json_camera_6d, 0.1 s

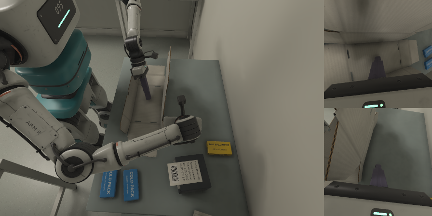R 66 54 729, -3 -1 100, 100 3 3, 0. L -69 -57 841, 21 86 47, -8 49 -87, 0. Base. Camera 703, 0 -54 -84
{"right": {"position": [0.066, 0.054, 0.729], "rotation": [0.031, -0.999, -0.012, 0.999, 0.031, 0.034], "gripper": 0.000}, "left": {"position": [-0.069, -0.057, 0.841], "rotation": [0.974, -0.145, -0.175, -0.083, 0.492, -0.867], "gripper": 0.000}, "base": [0.000, 0.000, 0.000]}

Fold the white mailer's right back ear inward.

{"right": {"position": [0.064, 0.071, 0.722], "rotation": [0.014, -0.987, -0.161, 0.999, 0.020, -0.033], "gripper": 0.000}, "left": {"position": [-0.070, -0.049, 0.854], "rotation": [0.973, -0.146, -0.177, -0.082, 0.495, -0.865], "gripper": 0.000}, "base": [0.000, 0.000, 0.000]}
